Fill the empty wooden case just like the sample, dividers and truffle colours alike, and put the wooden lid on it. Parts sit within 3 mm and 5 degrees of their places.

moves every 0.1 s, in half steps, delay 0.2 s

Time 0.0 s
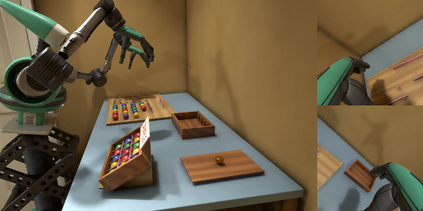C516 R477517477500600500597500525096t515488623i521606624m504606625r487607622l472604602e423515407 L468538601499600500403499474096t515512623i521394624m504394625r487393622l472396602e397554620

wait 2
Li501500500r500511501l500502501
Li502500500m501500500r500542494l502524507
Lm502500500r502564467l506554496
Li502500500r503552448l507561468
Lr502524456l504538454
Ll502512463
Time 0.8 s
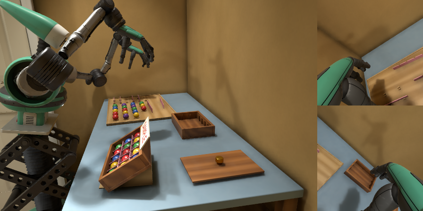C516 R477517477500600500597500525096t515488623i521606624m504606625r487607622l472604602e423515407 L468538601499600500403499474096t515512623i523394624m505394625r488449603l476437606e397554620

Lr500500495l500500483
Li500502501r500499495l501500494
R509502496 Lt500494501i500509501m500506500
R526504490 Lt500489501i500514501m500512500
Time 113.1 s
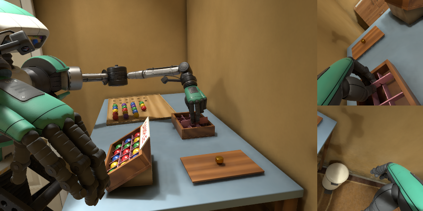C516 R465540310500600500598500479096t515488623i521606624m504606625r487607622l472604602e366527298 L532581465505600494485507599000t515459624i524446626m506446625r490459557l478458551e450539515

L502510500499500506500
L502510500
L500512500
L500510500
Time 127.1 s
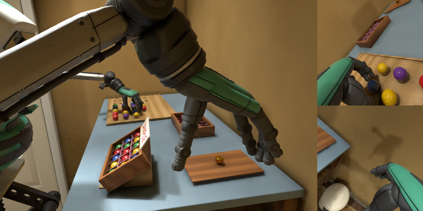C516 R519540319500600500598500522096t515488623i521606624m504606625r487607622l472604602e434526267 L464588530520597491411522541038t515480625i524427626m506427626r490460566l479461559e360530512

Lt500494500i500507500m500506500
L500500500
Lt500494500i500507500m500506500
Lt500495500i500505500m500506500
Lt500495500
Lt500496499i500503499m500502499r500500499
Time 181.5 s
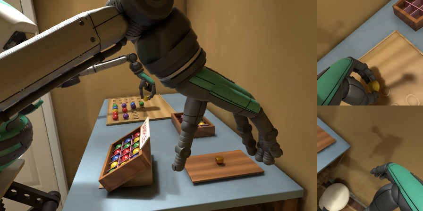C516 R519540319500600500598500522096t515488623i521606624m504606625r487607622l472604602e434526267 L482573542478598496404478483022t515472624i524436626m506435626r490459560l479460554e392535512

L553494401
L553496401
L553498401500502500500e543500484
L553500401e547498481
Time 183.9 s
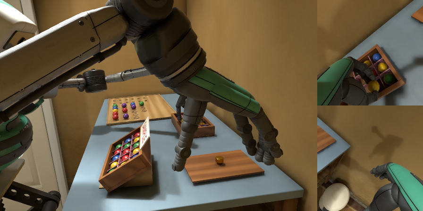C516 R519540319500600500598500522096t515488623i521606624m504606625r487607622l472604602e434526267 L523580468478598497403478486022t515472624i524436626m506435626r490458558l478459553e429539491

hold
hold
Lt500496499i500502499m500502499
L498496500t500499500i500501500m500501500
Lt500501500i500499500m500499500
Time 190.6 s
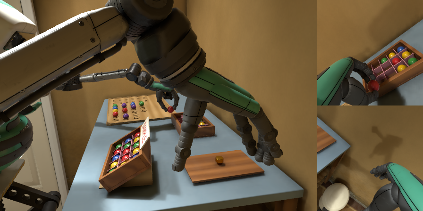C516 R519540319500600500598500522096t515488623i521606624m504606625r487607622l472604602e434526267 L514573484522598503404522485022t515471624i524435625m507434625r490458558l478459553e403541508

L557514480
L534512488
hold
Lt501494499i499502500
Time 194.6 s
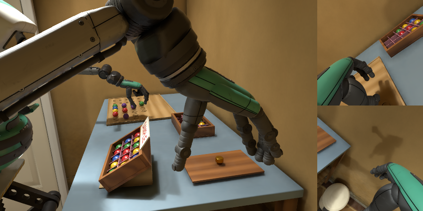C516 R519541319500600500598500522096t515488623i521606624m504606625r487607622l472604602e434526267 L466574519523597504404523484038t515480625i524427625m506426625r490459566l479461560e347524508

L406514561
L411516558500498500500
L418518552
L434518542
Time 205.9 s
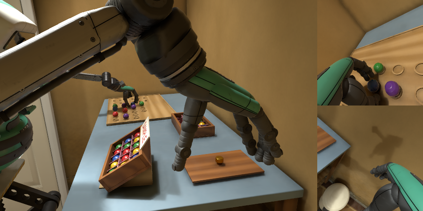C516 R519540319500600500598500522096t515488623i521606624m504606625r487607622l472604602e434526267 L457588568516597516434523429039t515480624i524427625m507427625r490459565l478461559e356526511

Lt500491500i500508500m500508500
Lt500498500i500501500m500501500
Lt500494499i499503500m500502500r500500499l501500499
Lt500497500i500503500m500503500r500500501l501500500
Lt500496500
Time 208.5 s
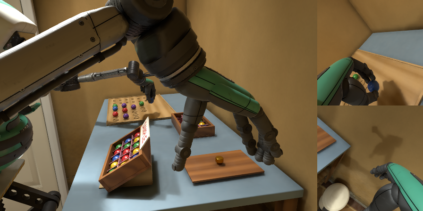C516 R519541319500600500598500522096t515488623i521606624m504606625r487607622l472604602e434527267 L490571521506597522474522406022t515471624i523435625m507434626r490458557l478459552e398541510

L569508402500474500500
L569508402500474502500e612500418
L569512400499474502500e605468414
L567512402500474500500e597446405
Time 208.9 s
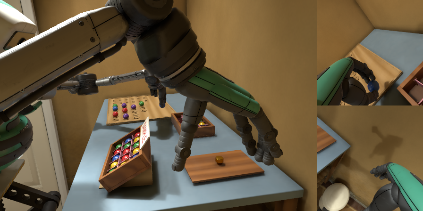C516 R519540319500600500598500522096t515488623i521606624m504606625r487607622l472604602e434526267 L506573498501597522494522403022t515471624i523435625m507434626r490458557l478459552e422544496

L563510409501474498500e585454398
L557510419500478498500e569476393
L543514437500484500500
L529512458500490500500
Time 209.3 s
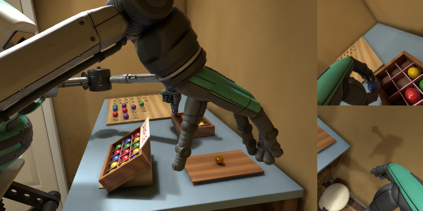C516 R519541319500600500598500522096t515488623i521606624m504606625r487607622l472604602e434526267 L518576481498597522511522403022t515471624i523435625m507434626r490458557l478459552e440535476

L514508480
hold
hold
L498500500
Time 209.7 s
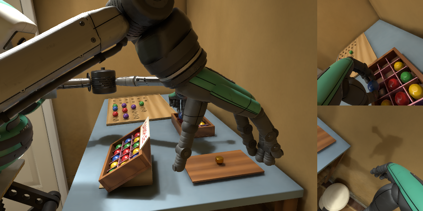C516 R519540319500600500598500522096t515488623i521606624m504606625r487607622l472604602e434526267 L521577477497597523514523404022t515471624i523435625m507434626r490458557l478459552e444536466

L500502500
L502510500
L504518501
L502522501
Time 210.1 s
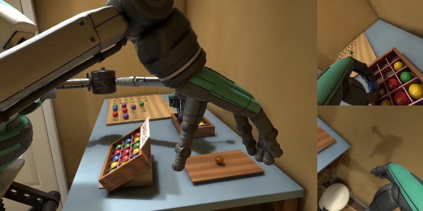C516 R519540319500600500598500522096t515488623i521606624m504606625r487607622l472604602e434526267 L521578477497597523514523404022t515471624i523435625m507434626r490458557l478459552e444536466

L502520501
L500512500
hold
hold
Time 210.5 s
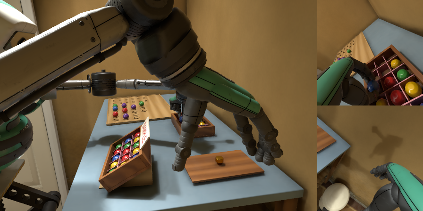C516 R519540319500600500598500522096t515488623i521606624m504606625r487607622l472604602e434526267 L522582477497597523514523404022t515471624i523435625m507434626r490458557l478459552e445538465

Lt499495499i500502500
L500496500t500498500i500501500m500501500
Lt500501500i500499500m500499500
Lm500498500
Lt500502500i500498500m500498500
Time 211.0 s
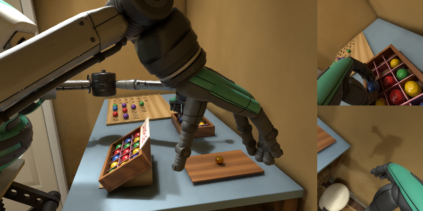C516 R519540319500600500598500522096t515488623i521606624m504606625r487607622l472604602e434526267 L522581477497597523514523404023t515472624i524435626m507434626r490458557l478459552e445538465

L500496500t500502500i500497500m500497500
L498482500t500506500i500494500m500494500r500500501l500500501
L495466505500502500500t500506500i500494500r500500502l500500503
L483466531500510500500r500502506
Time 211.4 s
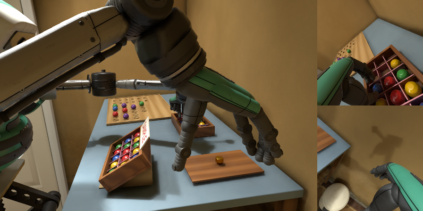C516 R519540319500600500598500522096t515488623i521606624m504606625r487607622l472604602e434526267 L522581477497597523514523404028t515474624i524432626m507431626r490458557l478459552e445537466

L467474561500516500500r500501505l501502505
L451484588500522500500l501502503e435492616
L443488600498526500500r500500502l500500502e419490620
L440490604498528500500r500500502l500500502e407492612
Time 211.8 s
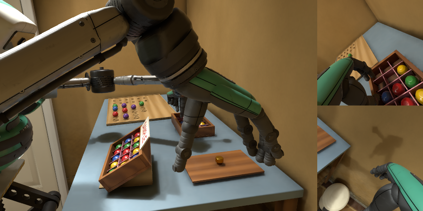C516 R519541319500600500598500522096t515488623i521606624m504606625r487607622l472604602e434526267 L518575485499597523506523403038t515479624i524427626m507427626r490460563l479460557e437535481

L442492604500528500500r500500502e400496598
L442490604500530500500r500500502e396494584
L442494604500528500500e391494571
L440498604500528500500
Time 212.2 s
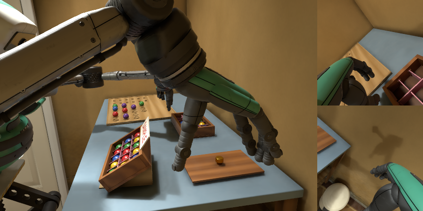C516 R519540319500600500598500522096t515488623i521606624m504606625r487607622l472604602e434526267 L506573506504597522487523404038t515480624i524427626m507427626r490459565l478460559e417534501

L440500604500528500500
L440504604500528500500
L442502604500528498500
L442506604500528500500
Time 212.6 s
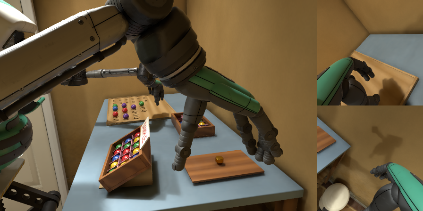C516 R519540319500600500598500522096t515488623i521606624m504606625r487607622l472604602e434526267 L494573527507598521467522408038t515480624i524427626m507427626r490460566l479460559e395534511

L442508604502528500500
L442512604501530498500
L442516604500528498500
L447520597500526498500
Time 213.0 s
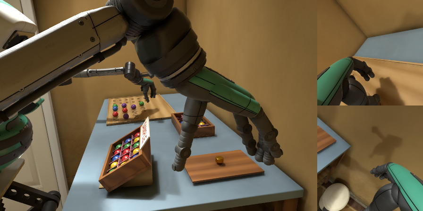C516 R519540319500600500598500522096t515488623i521606624m504606625r487607622l472604602e434526267 L482575547511597519449522417038t515480624i524427626m507427626r490460566l479460559e376533514

L453522587500524498500
L464522566500518500500
L476516545500510500500
L489510521
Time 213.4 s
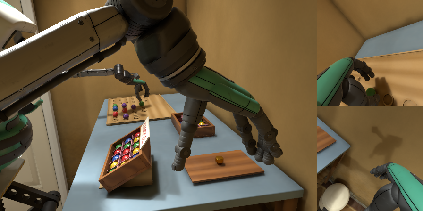C516 R519540319500600500598500522096t515488623i521606624m504606625r487607622l472604602e434526267 L472579566515597516435522427038t515480624i524427626m507427626r490460566l479460559e367532513

hold
L500500500
hold
hold
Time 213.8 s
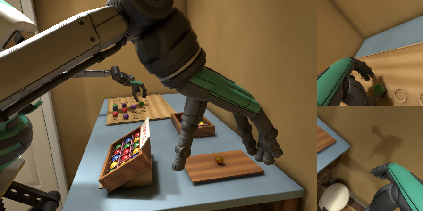C516 R519540319500600500598500522096t515488623i521606624m504606625r487607622l472604602e434526267 L470581570515598516433522429038t515480624i524427626m507427626r490460566l479460559e367532513

hold
hold
L501500498
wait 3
L499512502
L499526502
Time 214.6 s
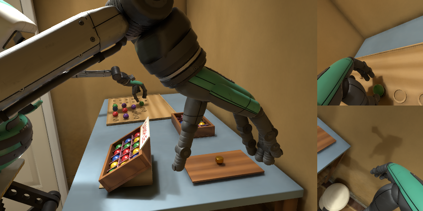C516 R519540319500600500598500522096t515488623i521606624m504606625r487607622l472604602e434526267 L470581570515598516433522429038t515480624i524427626m507427626r490460566l479460559e367532513

L499534502
L498530500
L500518500
hold
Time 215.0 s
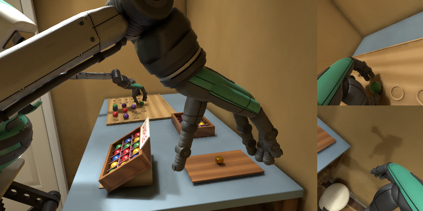C516 R519540319500600500598500522096t515488623i521606624m504606625r487607622l472604602e434526267 L470587570515598516433522429038t515480624i524427626m507427626r490460566l479460559e367533513

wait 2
Lt500494500i500506500m500506500
Lt500490500
Lt500495500i500506500m500506500
Lt500496500i500506500m500506500
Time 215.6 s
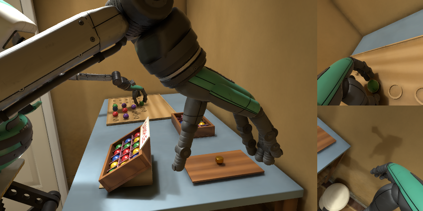C516 R519540319500600500598500522096t515488623i521606624m504606625r487607622l472604602e434526267 L470588570515598516433522429033t515477624i524430626m507429626r490460566l479460559e367533513

Li500502499m500502499
Lt500495499i500502499m499502499r500500498l500500499
L498492500r500500497l500500497
L498476500t501493498i500503500m500503499
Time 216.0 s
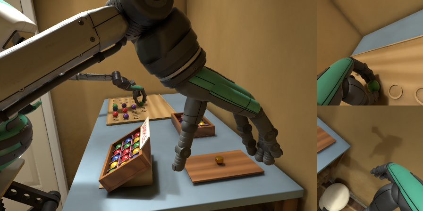C516 R519540319500600500598500522096t515488623i521606624m504606625r487607622l472604602e434526267 L470587570515598516433522429024t515473625i524435625m507434626r490460566l479460559e367533513

L500460498500502500500m500504499r500500497
L503448495500504500500t500495499r500500497l501499498
L514446480500508500500i499503499l501499498
L532450453500514500500r500499498
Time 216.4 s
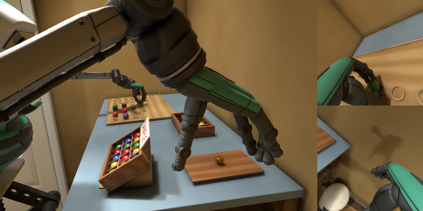C516 R519540319500600500598500522096t515488623i521606624m504606625r487607622l472604602e434526267 L470582570515598516433522429022t515471624i524435626m506434625r490460562l478460556e367532513

L549466429500518500500
L560478416500520500500
L563488411500520500500
L565490409500522500500
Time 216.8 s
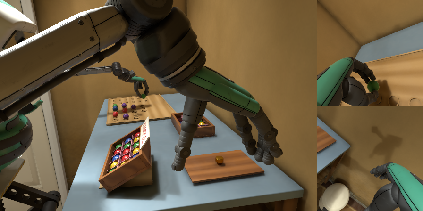C516 R519540319500600500598500522096t515488623i521606624m504606625r487607622l472604602e434526267 L477574560517597514426522436022t515472624i524435625m506435625r490459560l479459554e369532513

L565492409500522500500e540500503
L565492409500520500500e543498500
L565492409500520498500
L563498409500522500500
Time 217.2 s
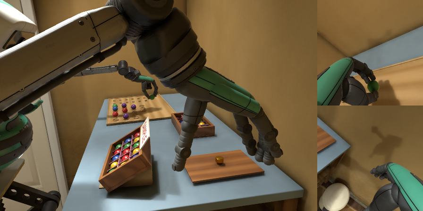C516 R519540319500600500598500522096t515488623i521606624m504606625r487607622l472604602e434526267 L490572542519597512417522448022t515472624i524435625m506435625r490459560l479459554e377532514

L563500409500522500500
L563502409500520500500
L563506411500520498500
L563506411500520498500
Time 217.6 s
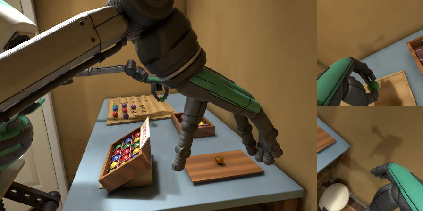C516 R519540319500600500598500522096t515488623i521606624m504606625r487607622l472604602e434526267 L504571523520597509411522461022t515472624i524435625m506435625r490459560l479459554e388533513

L563508411500522500500e561500481
L565508409500522500500e567498478
L562510414500520498500t500494498l500500499
L555516421500518500500t500493498r499499499
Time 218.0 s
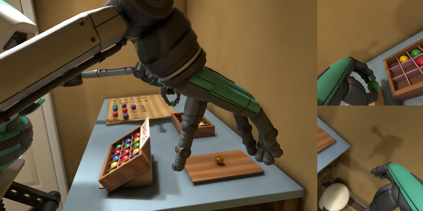C516 R519540319500600500598500522096t515488623i521606624m504606625r487607622l472604602e434526267 L517573505522597506406522475022t515472624i524435625m506435625r490459560l479459554e401534509

L545512436500514498500
L532512453500510498500r500499499
L518508473r500500499l500500499
L507502488
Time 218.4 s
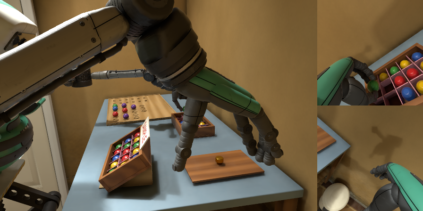C516 R519540319500600500598500522096t515488623i521606624m504606625r487607622l472604602e434527267 L528576490522597503404522486022t515471624i524435625m506434626r490458559l479459554e411536505

Lt501493499r500500499
L498500500500500500500
hold
L498506500i499503499
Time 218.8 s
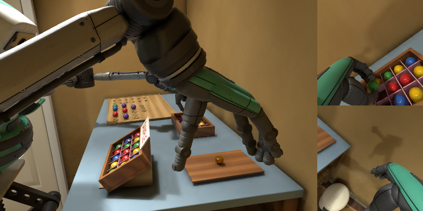C516 R519540319500600500598500522096t515488623i521606624m504606625r487607622l472604602e434527267 L530577487523597503404523487022t515471624i524435625m506434626r490458558l478459553e412536504

L497516503
L497524503
L499524502
L498518500
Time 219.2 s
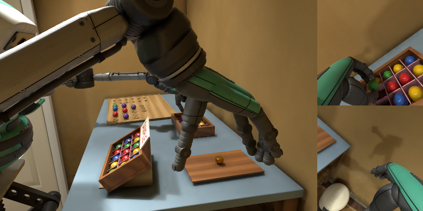C516 R519540319500600500598500522096t515488623i521606624m504606625r487607622l472604602e434527267 L529579488523597503404523487022t515471624i523435625m506434626r490458558l478459553e412537504

hold
hold
L500498500
hold
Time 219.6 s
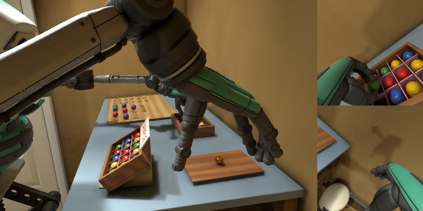C516 R519540319500600500598500522096t515488623i521606624m504606625r487607622l472604602e434527267 L529582488523597503404523487022t515471624i523435625m506434626r490458558l478459553e412538504

Lt500496499i500502500m500502499
L500498500t500499500i500501500m500501500
Lt500501500i500499500m500499500
Lt500502500i500498500m500498500
L500498500t500502500i500497500m500497500
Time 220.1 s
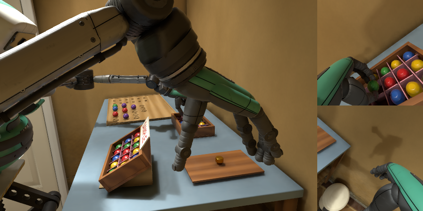C516 R519540319500600500598500522096t515488623i521606624m504606625r487607622l472604602e434527267 L529582488523597503404523487023t515472625i523435625m506434626r490458558l478459553e412538504

L500496500t500503500i500497500m500497500
L500488500t500506500i500494500m500494500r500500502l500500502
L498472500r500500504
L482464510l501502503
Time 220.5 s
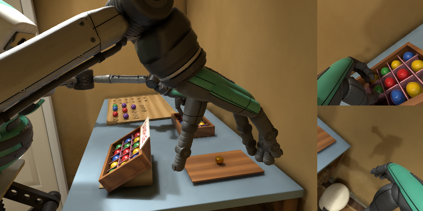C516 R519540319500600500598500522096t515488623i521606624m504606625r487607622l472604602e434527267 L529582488523597503404523487029t515475625i523431625m506431626r490458558l478459553e412538504

L454472529r500500503l501502503e456482523
L427484548500498500500l501501503
L409486560500498500500r500500502
L402492564r500500502l500500502
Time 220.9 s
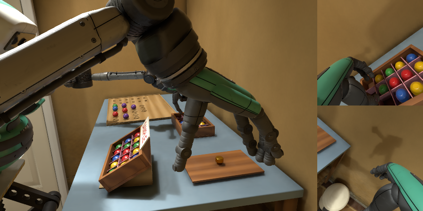C516 R519540319500600500598500522096t515488623i521606624m504606625r487607622l472604602e434526267 L523576492523597503404523487038t515479624i523427625m506426626r490458562l479461556e403535508

L401492567500498502500l500500502
L401496567r500501501
L399496567r500501501
L399498567
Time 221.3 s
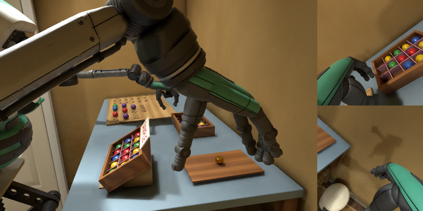C516 R519540319500600500598500522096t515488623i521606624m504606625r487607622l472604602e434526267 L504574504523597504404523485038t515479624i523427625m506426626r490458565l479461559e382533513

L399502567498498500500r500501501
L401506567
L401508567e408494483
L401510567500498502500
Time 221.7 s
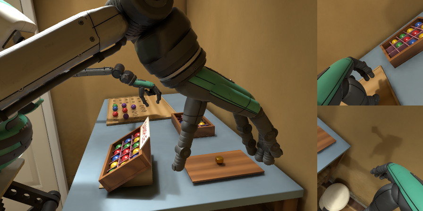C516 R519540319500600500598500522096t515488623i521606624m504606625r487607622l472604602e434526267 L483574518523597504404523484038t515479624i523427625m506426626r490460566l479461559e361530512

L401514567
L406514563
L411520560
L428520550500498500500
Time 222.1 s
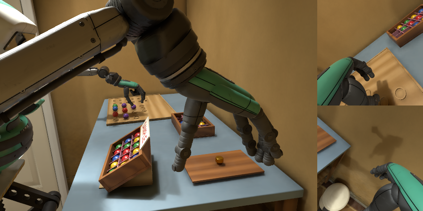C516 R519540319500600500598500522096t515488623i521606624m504606625r487607622l472604602e434526267 L463576531523597504404523483038t515479624i523427625m506426626r490460566l479461559e345529507

L447520537
L470512521e481510490
L486506510
hold
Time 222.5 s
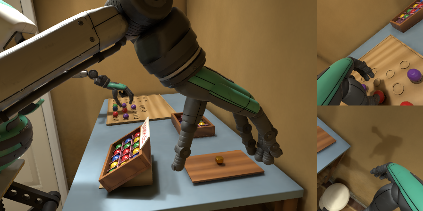C516 R519540319500600500598500522096t515488623i521606624m504606625r487607622l472604602e434526267 L450580540523597504404523482038t515479624i523427625m506426626r490460566l479461559e338529503

hold
hold
L500514498
L500530498
L500536498
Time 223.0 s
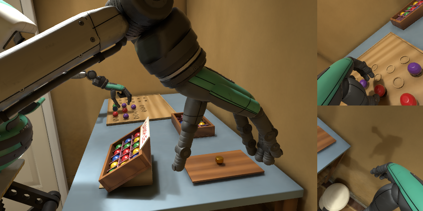C516 R519540319500600500598500522096t515488623i521606624m504606625r487607622l472604602e434526267 L449580540523597504404523482038t515479624i523427625m506426626r490460566l479461559e337530503

L500530500
L500520500
hold
hold
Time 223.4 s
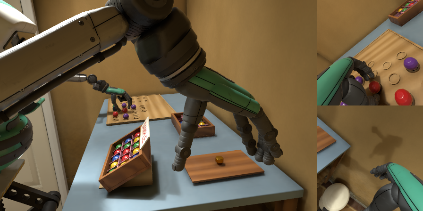C516 R519540319500600500598500522096t515488623i521606624m504606625r487607622l472604602e434526267 L448587540522597504404523482038t515479624i523427625m506426626r490460566l479461559e338530503

hold
Lt500495500i500506500m500506500
Li500510500m500511500
Lt500495500i500505500m500506500
Lt500495500i500505500m500506500
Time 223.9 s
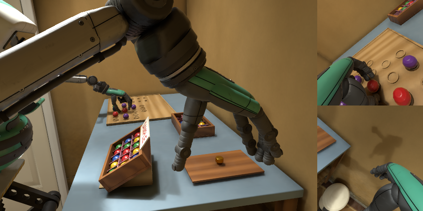C516 R519540319500600500598500522096t515488623i521606624m504606625r487607622l472604602e434526267 L449588540523597504404523482029t515476625i524432626m506431626r490460566l479461559e338530503

Lt500495500
Lt500499500i500501500m500502499
Lt501495498i500502499m500503498r500500499l500500499
Lt501493498i500503499m500504498r500500497l500500497
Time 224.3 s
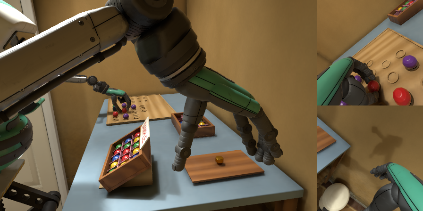C516 R519540319500600500598500522096t515488623i521606624m504606625r487607622l472604602e434526267 L449587540523597504404523482023t515474625i524435626m506435626r490460566l479461559e338530503

L500492500t501491498i500504499m500505499l501500497
L500476500i499504499r500500497
L501458498r500500497l501499498
L505442497l500500498
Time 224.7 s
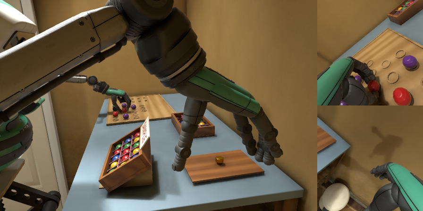C516 R519540319500600500598500522096t515488623i521606624m504606625r487607622l472604602e434526267 L449587540522597504404523482022t515473624i524436625m506436626r490460563l479461557e338530503

L525444486r500500497l500500498
L559456470498502500500l500500498
L590472456
L604482451500502500500r500499498l500499499
